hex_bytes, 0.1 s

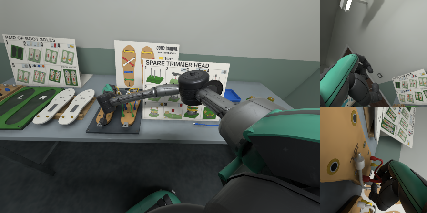R -220 400 499, 36 52 77, -89 -7 45, 0, tips 16 39 106, 19 53 108, 7 45 63, -11 44 55, -22 42 51. L -414 -131 164, -38 65 65, 33 76 -56, 15, tips 17 -25 107, 17 -68 108, 7 -43 75, -10 -40 66, -21 -39 60. Base. Head -30 38. Camera 456, 4 70 72, 100 -6 0

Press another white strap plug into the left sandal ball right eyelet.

8097FF804800800800FFF800800800800800800800800800800800800800800800800800800800800800D71800800800800800800800800800800800800800800800800800800800800
